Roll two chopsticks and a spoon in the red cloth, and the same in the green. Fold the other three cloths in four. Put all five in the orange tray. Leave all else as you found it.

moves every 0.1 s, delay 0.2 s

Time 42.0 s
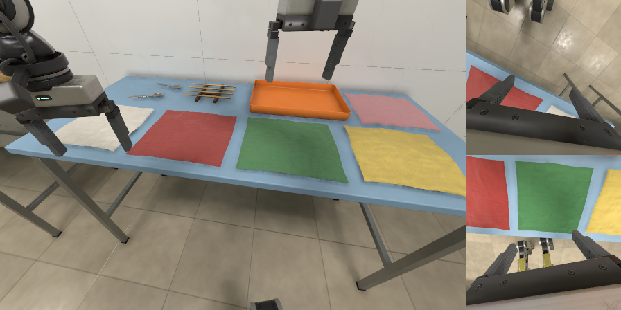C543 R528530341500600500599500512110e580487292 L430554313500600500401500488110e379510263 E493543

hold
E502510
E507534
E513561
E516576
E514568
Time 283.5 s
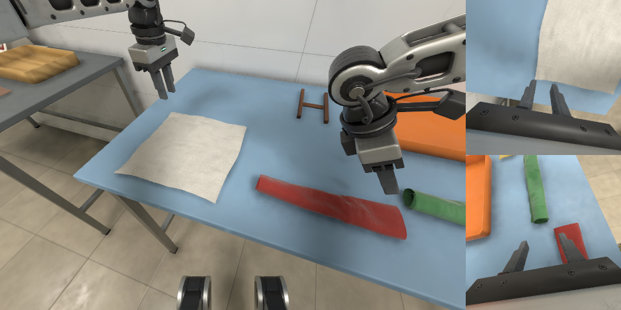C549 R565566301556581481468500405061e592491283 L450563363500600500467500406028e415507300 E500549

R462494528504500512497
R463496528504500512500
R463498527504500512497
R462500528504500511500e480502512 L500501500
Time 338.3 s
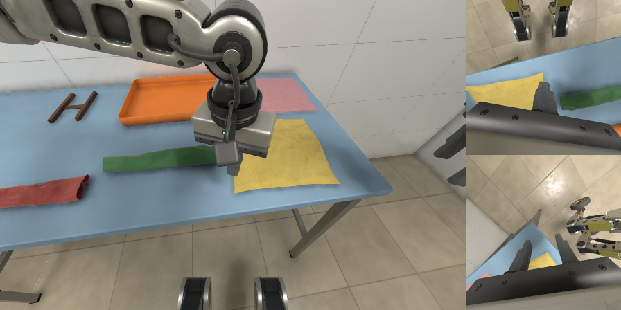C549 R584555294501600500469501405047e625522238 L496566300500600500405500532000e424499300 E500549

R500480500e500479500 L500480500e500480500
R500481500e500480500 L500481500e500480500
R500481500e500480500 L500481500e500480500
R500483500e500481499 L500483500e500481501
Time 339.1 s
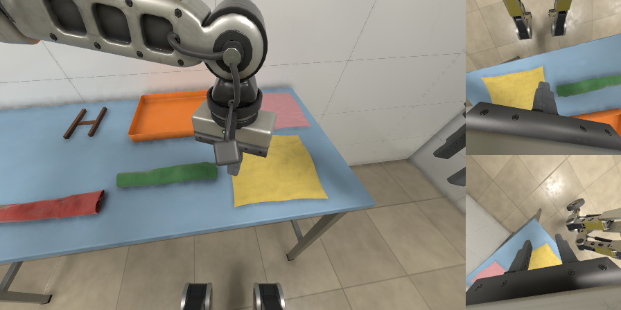C549 R584557294501600500469500405047e625523238 L496567300500600500405500532000e424501301 E500549

hold
hold
R498500506500499500500 L500500505500496500500
R495502512500498500500 L500500510500492500508
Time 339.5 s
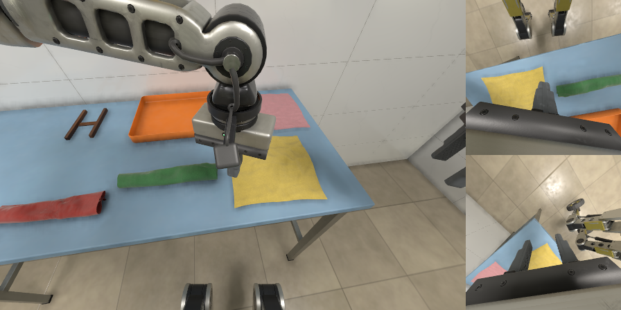C549 R584557294501600500469501405047e625523238 L496567300500600500405500532000e424501301 E500549

R492504519500498500500 L499502515500487500500
R490505523500497500500 L499503518500484500506
R490506524500496500500 L500503520500483500500
R490506524500496500500 L500503520500483500503
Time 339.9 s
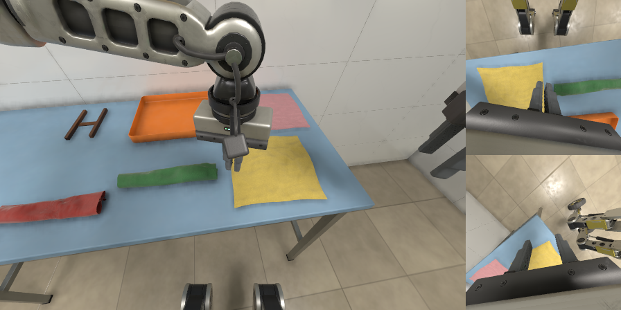C549 R582558300501600500471501404047e624522243 L495568304500600500402500518010e424502301 E500549

R490506524500497500500 L500503519500483500500
R490507524500497500500 L500504519501483500504
R490508523500497500500 L500505519501483500500
R490508523501497501500 L500505519500483500504
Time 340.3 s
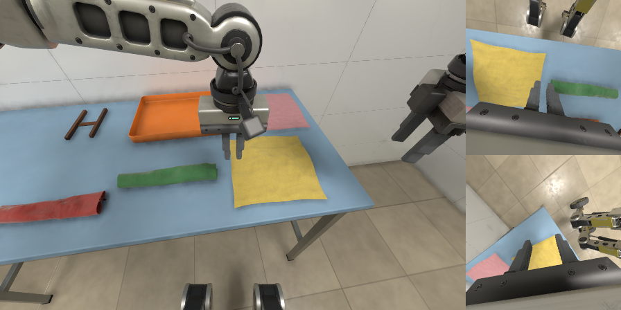C549 R578561310501600500476500403047e622519253 L495569313500600499400500492017e425503301 E500549

R490508523501497501500 L500506519500483500500
R490509523500496500500 L501506518500483500503
R490510522500496500500 L501506518500483500500e506500501
R489510522500497500500 L500506519500483500504
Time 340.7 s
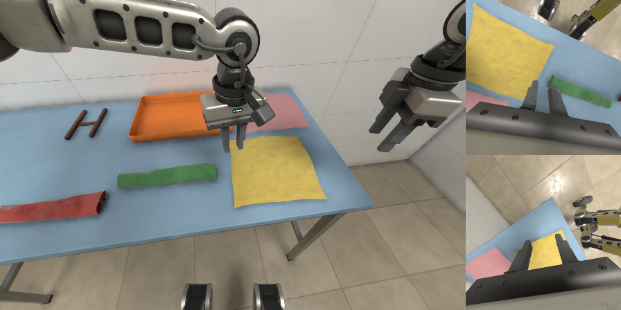C549 R573565321500600500482500402047e617518265 L496572322500600500407500464024e427505302 E500549

R490510521500497500500 L500506519501483500500
R490510522501496500500 L500507518501483500504
R490510522501496500500 L501508517501483500500
R490510521500497500500 L501508517500483500503
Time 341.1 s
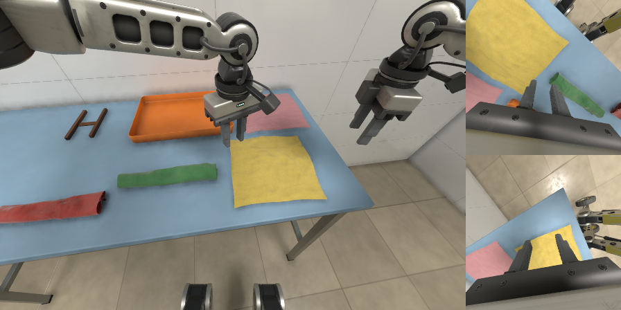C549 R568570331500600500487500401047e612519273 L496575330500600500419500442032e430506303 E500549

R490511521500497500500 L501507518500483500500
R490511521500497500500 L501507518500483500500
R489511521500496500500 L501508517500483500500
R488511521501496500500 L501509517501483500504
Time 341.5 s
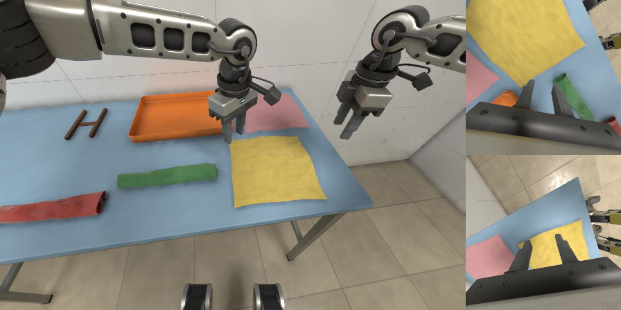C549 R565574339500600500491500400047e607520279 L496578337500600500434500425035e433508304 E500549

R488512521501496500500 L502509517501483500500
R488513520500496500500 L502509517500483500500
R488514520500496500500 L502510518500483500500
R488515520501496500500 L502512518500483500504
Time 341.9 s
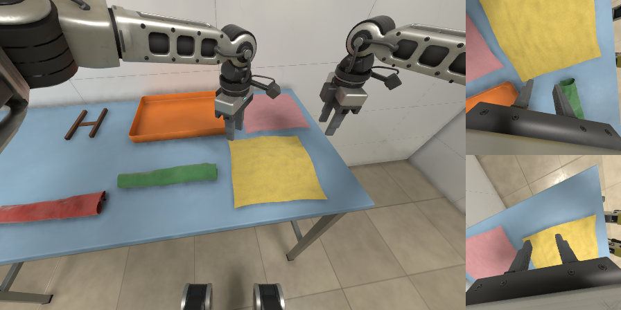C549 R560579348500600500497500400047e600522287 L497582344500600500455500411039e437511305 E500549

R488515519501495500500 L502513516500483500500
R488516518500495500500 L502513516501483500500
R489517516500496500500 L501514515501483500500
R490519515500496500500 L500516514500483500503
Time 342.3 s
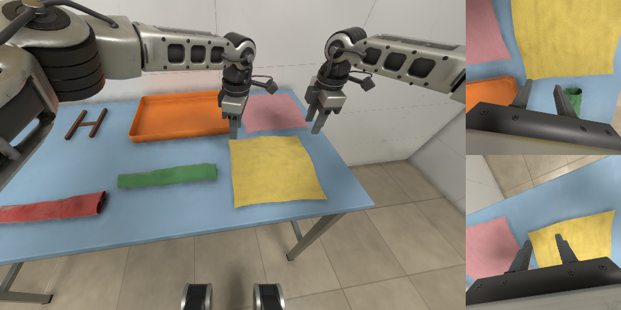C549 R554586356500600500504500400047e592525294 L498587351500600499479499402043e443516306 E500549

R492521514 L500518513500485500500
R493521512500498500500 L499520512500488500500
R495518508500499500500 L499518509500492500500
R497514505 L499514505500495500500
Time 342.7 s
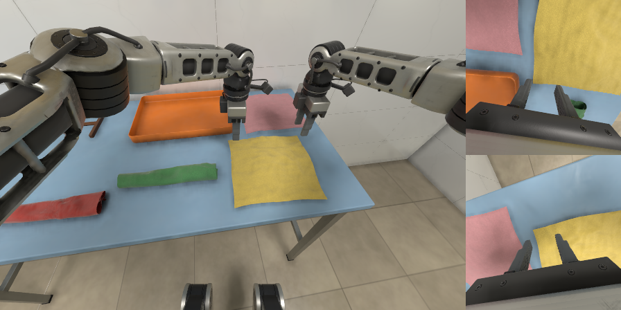C549 R550594362500600499509499400047e583529298 L498594357500600499503499400046e449523306 E500549

R499508503 L500508502
R500502501500500500500
hold
hold
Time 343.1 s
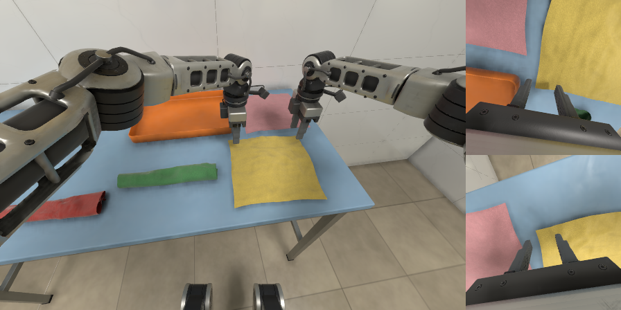C549 R549599364500600499509499400047e579532300 L497599359500600499509499400046e453528305 E500549

R500504498 L499503499
R499508496 L498507498
R500512495 L497511497
R500513496 L497513498
R499512497 L499512498
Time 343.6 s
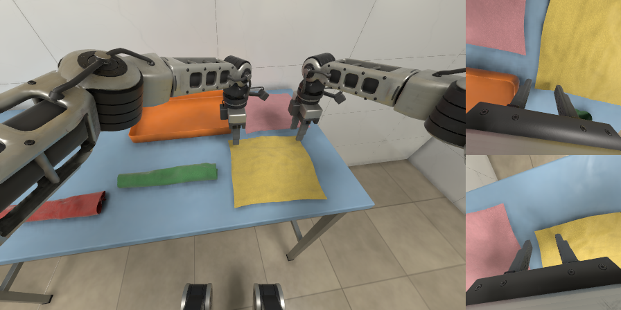C549 R549601364500600499509499400047e580533300 L497601359500600499509499400046e452528305 E500549

R499509499 L500510499
R500506500 L500506500
R500504500 L500504501
L500502500
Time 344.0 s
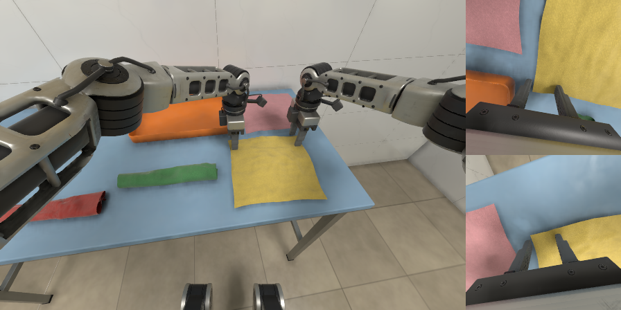C549 R549606362500600499509499400047e580536300 L496606358500600499509499400046e452531305 E500549

hold
hold
hold
hold
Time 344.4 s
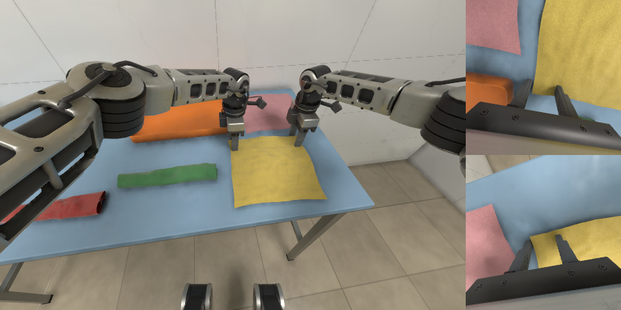C549 R549607362500600499509499400047e580536300 L496607358500600499509499400046e452532305 E500549

R500501500 L500501500
R500503500
R500504500 L500502500
R500503500
R500504500 L500502500
hold
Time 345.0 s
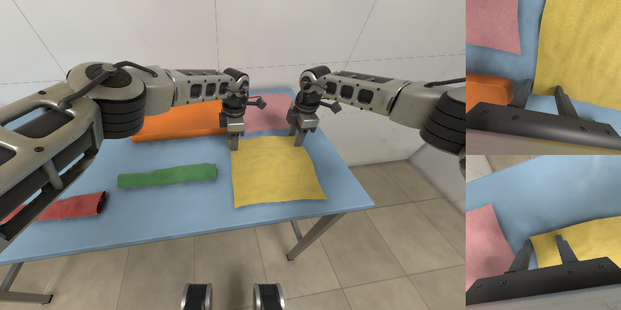C549 R549607362500600499509499400047e580536300 L496607358500600499509499400046e452532305 E500549

L500503500
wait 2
R500504500500500500496 L500503500500500500496
R500504499 L500502499
R501504498500500500495 L500502498500500500496
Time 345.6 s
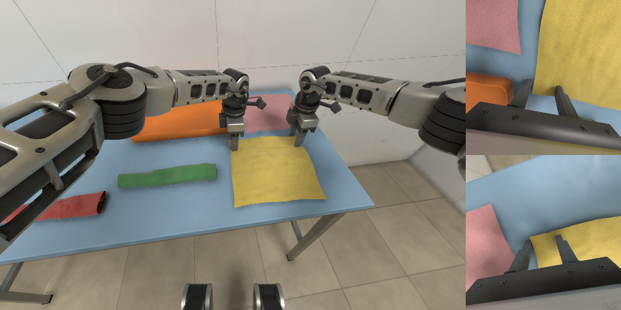C549 R549607363501600499509499400047e579536300 L496607358500600499509499400045e452532305 E500549

R501504497 L500503498
R501504497500500500496 L500503498500500500496
R501504497 L501503497
R501504497500500500496 L501502498500500500496
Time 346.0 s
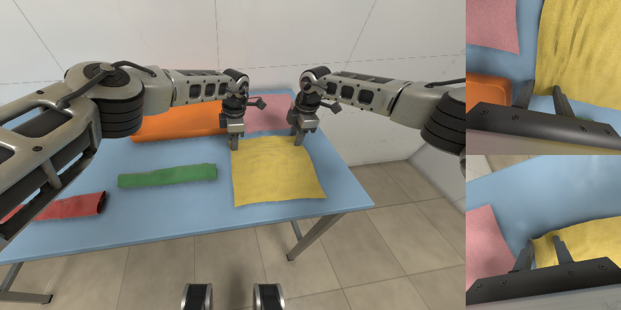C549 R549607362500600499509499400034e580536300 L496607357500600499509499400034e451532306 E500549

R501504497 L500503497
R501505497500500500496 L500503497500500500496
R501504497 L500503497
R501504497500500500496 L500502498500500500496
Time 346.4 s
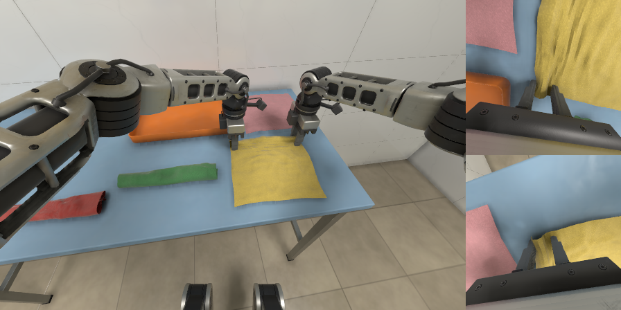C549 R549607361500600499509499400025e581536299 L497607356500600499509499400025e450531306 E500549

R501505496 L500502497
L500503498
R501504498
hold
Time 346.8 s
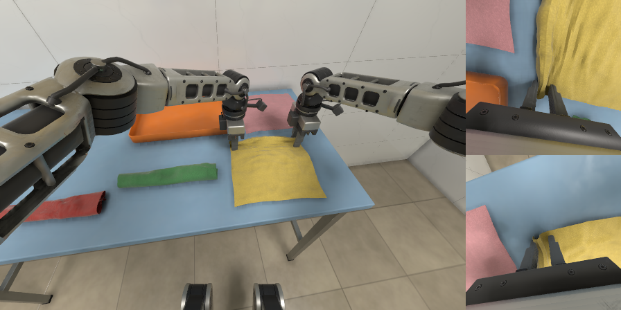C549 R549607360500600499509499400021e582536299 L497607355501600499509499400021e449530306 E500549

hold
R501504499499500500495 L500502499500500500496
R501504498 L501502498
R501504497500500500494 L501503498499500500494
R501504497 L501503498499500500495
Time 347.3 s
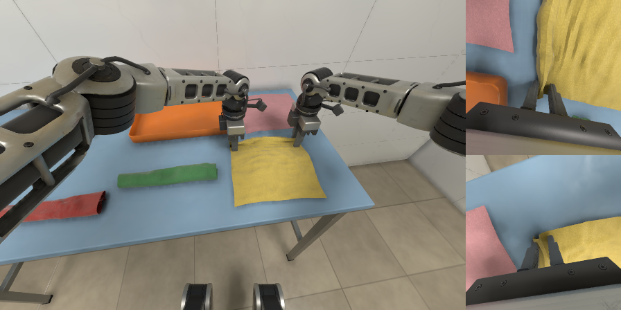C549 R549607360500600499509499400016e583536299 L497607355501600499509499400017e449530306 E500549

R501504497500500500497 L500503497500500500495
R501504497 L500503497
R501504496499500500497 L500503497500500501497
R501505496 L501503497
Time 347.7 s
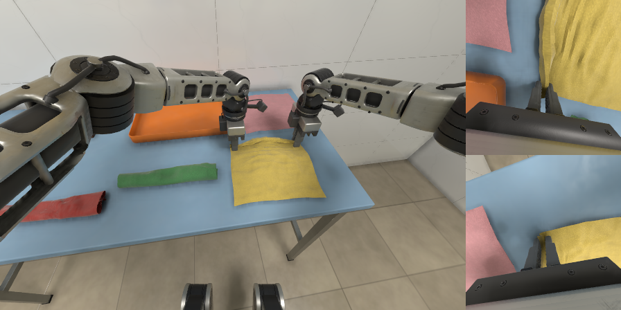C549 R549607359500600499509499400010e584536298 L497607354501600499510499400009e448530306 E500549

R501505496499500500497 L501503497499500500497
R501504497 L500503497
hold
hold
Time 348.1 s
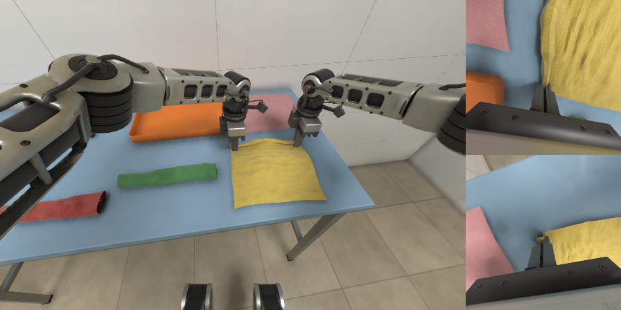C549 R549607358500600499509499400002e585536298 L497607353500600499510499400002e448530306 E500549

R501505498500500499497 L500504499
L500504499500500500504
L500503499
R501504499499500500504
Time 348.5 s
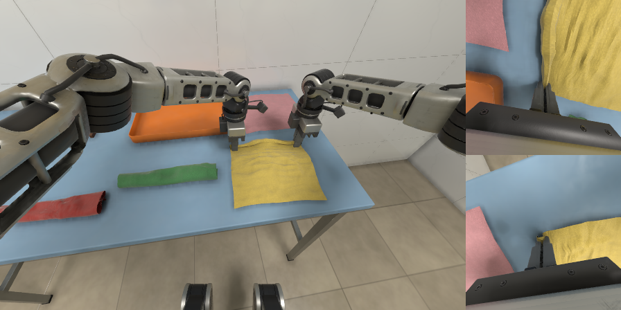C549 R549607357500600500509500400002e585536297 L497607353500600499510499400002e447529306 E500549

hold
hold
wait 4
R501500498501500500500 L500499499501500500500
R501494497503500501500 L500493498503500501500
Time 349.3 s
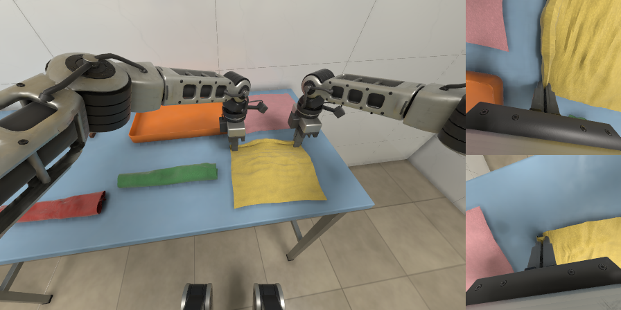C549 R549607357500600499509499400002e585536297 L497607353500600499510499400002e447529306 E500549

R501485496506500501500 L500485497506500501500
R501478495508500501500 L501478494508501501500
R501474490510500502500 L501474489510501502500
R502472485511500502500 L502472484511500502500
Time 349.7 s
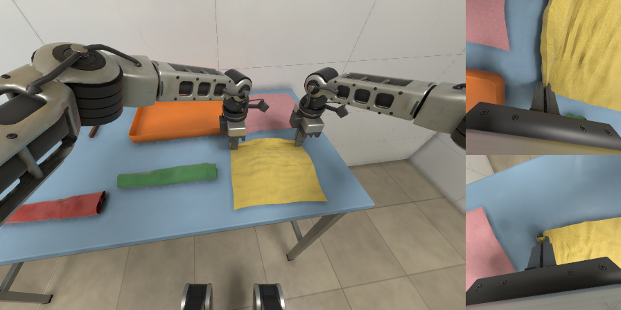C549 R549604356499600504509504401002e589534295 L497604352499600504510504401002e445525306 E500549

R502473478512500502500 L502472478512499502500
R502476473513500502500 L502476473512500502500
R503484468513500502500 L503483468513500502500
R503491465513499502500 L503490464513500502500
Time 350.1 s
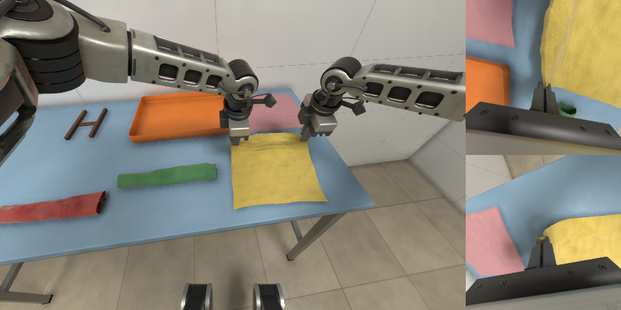C549 R550592350497598520509521403002e601529287 L498592346497598520509521403002e439512305 E500549

R503497462513499502500 L503496462513500502500
R503500462512500502500 L503500462513500502500
R503506465512500502500 L503506464512499502500e526488494
R502511468511500501500 L503511468511499502500e530496496
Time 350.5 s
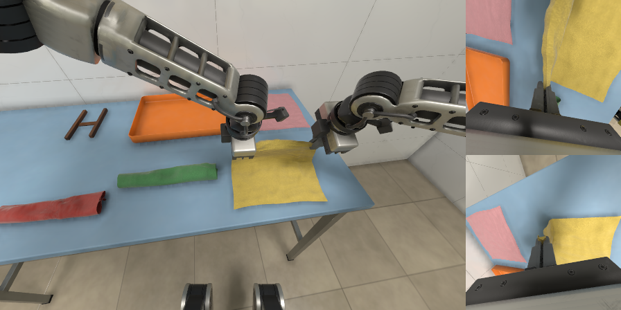C549 R552587335494592540508540409002e613528272 L499587331495592539508540409002e440500302 E500549

R502516472510500501500 L502516473510500502500
R502520477508500501500 L502520476508500501500
R502523482505500501500 L502523481505499501500e520522504
R501523485503500501500 L502523484503499501500e511530507
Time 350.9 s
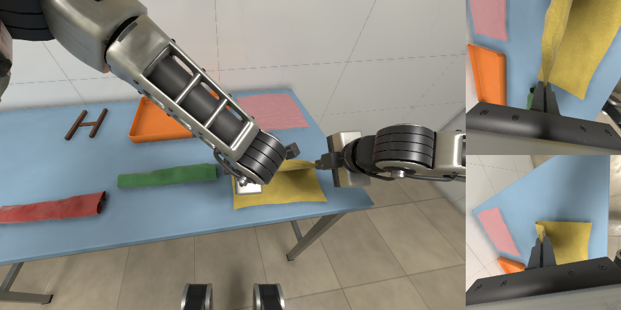C549 R553592321492583555507555417002e620531259 L500591317492583555506555417002e451498300 E500549

R500520489 L501521489e503531508
R501517492 L500518492e498528507
R501512496 L500513496e497522505
R500508498 L500508498e495515504
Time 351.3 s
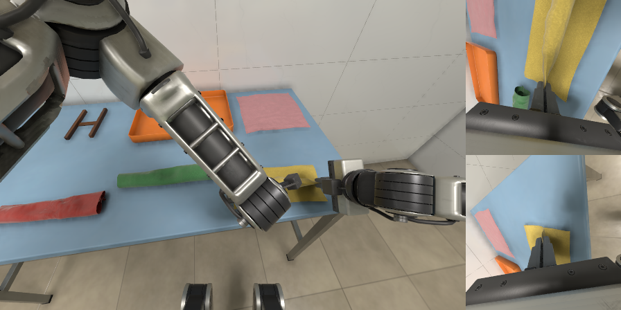C549 R553601314491580559506560420002e621535255 L501601310491580559506560420002e457512303 E500549

R500504499 L500503499
hold
hold
hold
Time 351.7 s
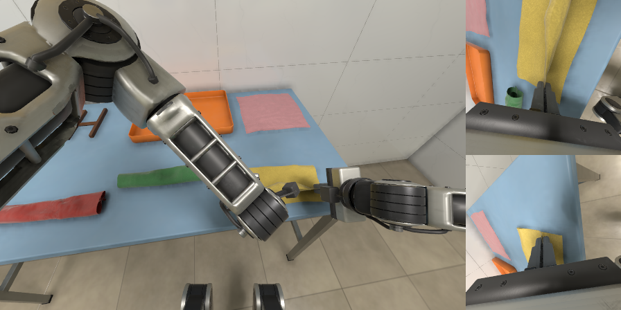C549 R553605313491580559506559420002e621536255 L501604309491580559506559420002e456516304 E500549

R500499503500500500510 L500499503500500500510
R500497505500500500523 L500498505500500500523
R499496506 L499497506
R500499503499500500503 L500498504499501500503
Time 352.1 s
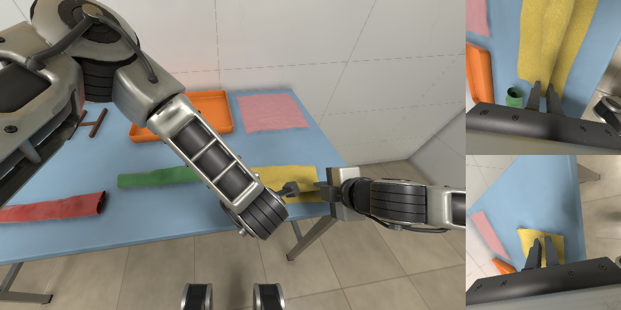C549 R553603315491580559506560420025e621536255 L501603310491580559507560420025e455515304 E500549

R500497501498500499500 L500496501498500499500
R501496497496500499500 L501495496496500499500
R501494491494500499500 L501495491494500499500
R502495487493500499500 L502495487493500499500
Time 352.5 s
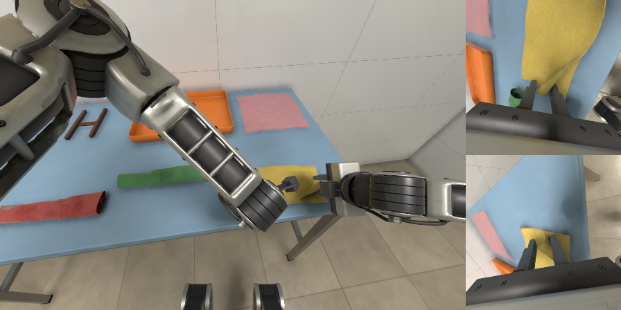C549 R553603315492582557507558419028e620535256 L501602310492582557507558419028e453514304 E500549

R501496487494500499500 L502496487494500499500
R502497490496500500500 L501497490496500500500
R501498494 L501499494
hold
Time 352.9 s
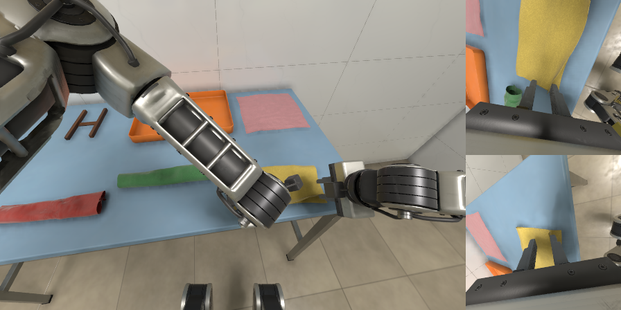C549 R554600309493587549507550414028e621533254 L501600305493587549507550414028e451513304 E500549

hold
R500501500
R500501500499500499500 L500500500499500500500
R500502500496500499500 L500501500496500499500
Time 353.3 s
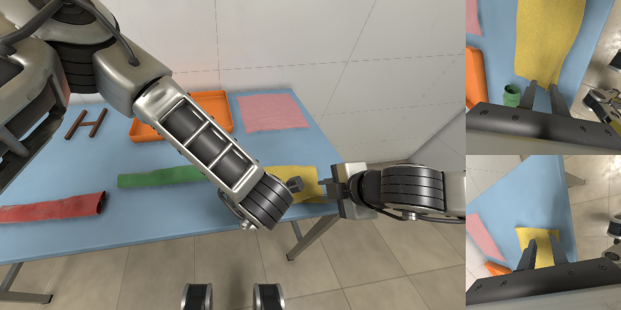C549 R554600309493587549507550413028e622533253 L501600304492587549507550414028e451513304 E500549

R500503500493500499500 L500503500493500498500
R500505500489500498500e497497513 L500505500489500498500
R500506499486500498500e495495517 L500506499486500498500
R500506498485500498500 L500507498485500498500
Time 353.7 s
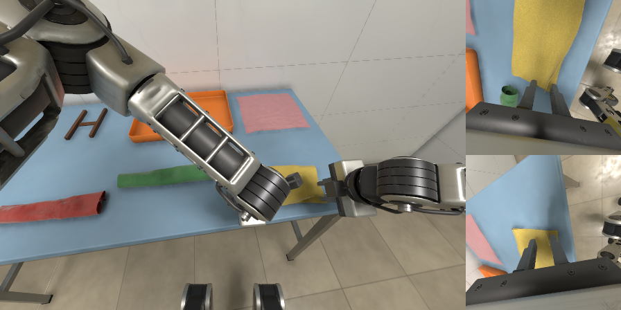C549 R554601309494590542508543410028e621533255 L501601304494590543508543410028e449513305 E500549

R501506497485500498500 L500507497485500498500
R501506495485500498500 L501507494485500497500
R501506492485500498500 L501507492485500497500
R501505490486500498500 L501505491485500498500
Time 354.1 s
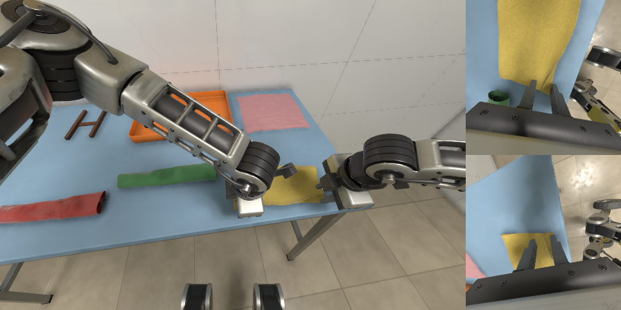C549 R554604308497598521509522403028e618532263 L501604303496598522509522403028e442516306 E500549

R501504489487500498500 L502504489487500498500
R502503489489500498500 L502503488490500499500
R502501488492500499500 L502501488492500499500
R502500487496500499500 L502500488
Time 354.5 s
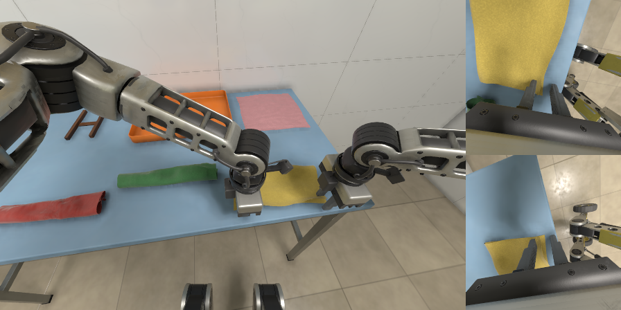C549 R555606303500600500509500400028e615532268 L502606298500600500509500400028e437522306 E500549

R502499488 L501499488
R502491491501500500500 L501491490501500500500
R501483494502500500500 L501482494503500501500
R500479496503500500500 L501479496
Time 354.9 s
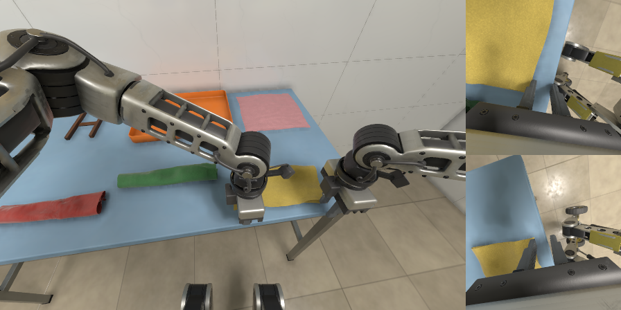C549 R556605298500600496509496401028e616532266 L503605294501600497509497400028e437522306 E500549

R500481498 L500481498502500500500
R500489500 L500488500
R500496500 L500496500
R500500500
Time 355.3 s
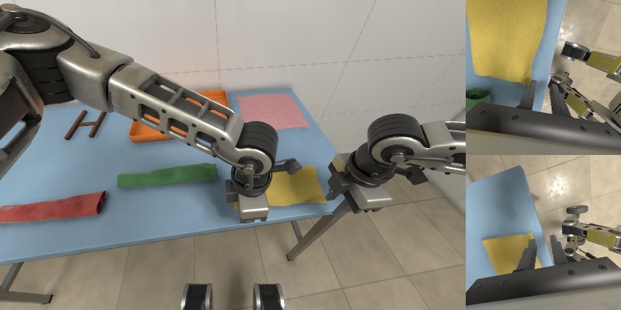C549 R556598297500600499509499400028e618530264 L503597293500600500509500400028e437518306 E500549

hold
R500500500500499501503 L499500500
R501498502500496501500 L494496499500501500500
R501496503500492500503 L487491499500502500500e487491498
R502493505500488499500 L480487499500503500500e481486496
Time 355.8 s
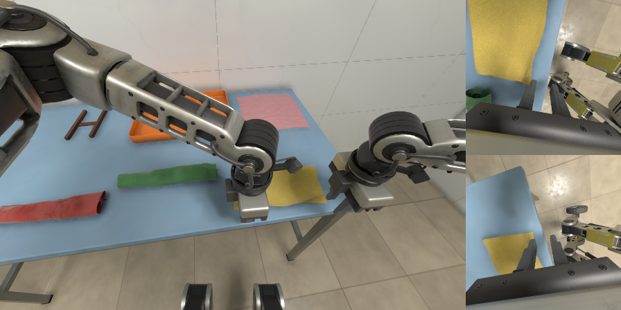C549 R556597297500600499510499401030e618529263 L503597293500600500509500400028e436517306 E500549

R502491506500485500503 L475485498500504500500
R502491507500484500500 L473484498500504500500
R502493507500484500503e500494502 L472485499500504500500
R501494507500484500500 L471487500500504501500
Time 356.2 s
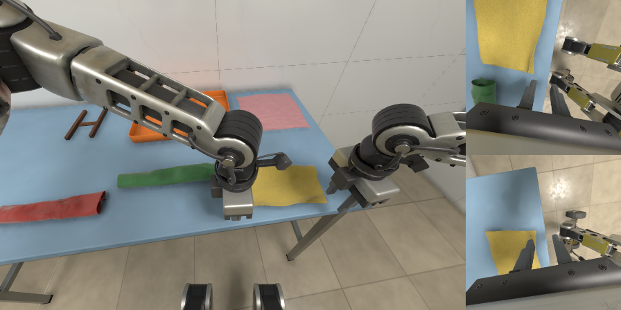C549 R556594299500600499526499403036e618528263 L495592292500600500505500400028e428512304 E500549

R500495507500484500500 L470489499499504501500
R500497507500483500500 L471491499499503500500
R500499507500484500503 L470493500500502500500
R500500507500484500500 L470494501
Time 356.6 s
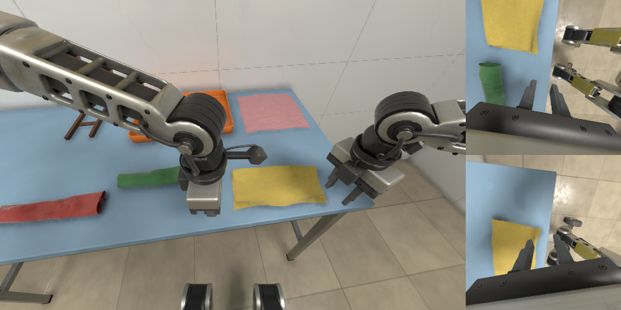C549 R557592302500600499548499413039e617526265 L483586292500600500499500400028e415508300 E500549

R499501508500484500500 L470494501
R499501509500484500500 L470495502
R498501509500483500503 L469495503
R498501509500483500500 L469496503e471499476
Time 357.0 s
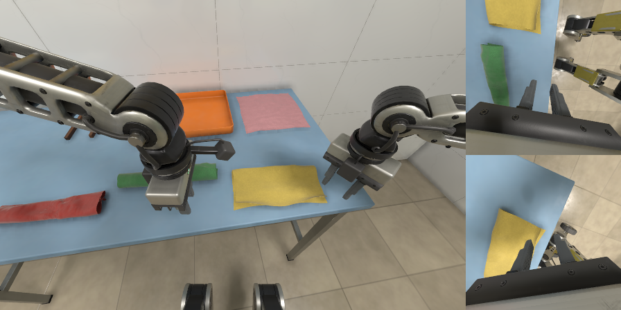C549 R557591305500600499568499427042e616527267 L470583292500600500497500400028e400508293 E500549

R498501509500484500500 L468496503
R498501509500484500500 L467496503
R498501508501484500500 L466497504
R498501508501484500500 L465498504
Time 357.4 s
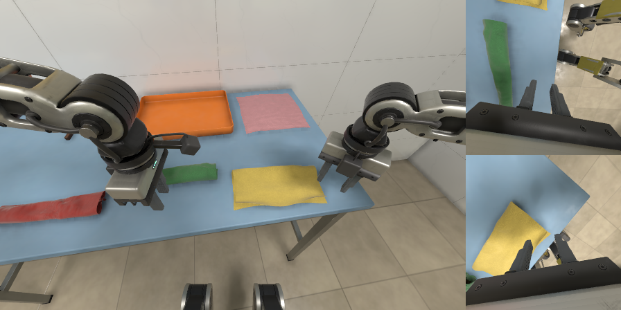C549 R556592309500600499584499446045e615527269 L456581293500600500497500400028e387508282 E500549

R498501508500484500503 L464498503
R497502508500484500500 L462499504
R497503508500484501500e497497506 L460500504
R497505507500484501500 L457500504
